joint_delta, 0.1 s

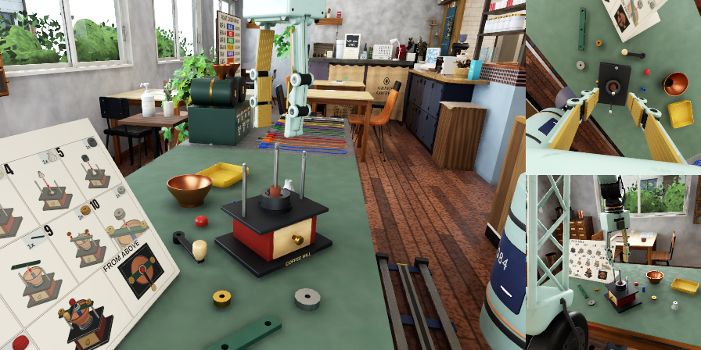R joints -4 17 125 -1 38 -43, 592 42 261, 1 -1 -100, 74 -67 1, 74. Torso joints 145. Camera 503 674 380, 17 -93 -34, -98 -19 2

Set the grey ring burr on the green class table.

R503505500508499491503
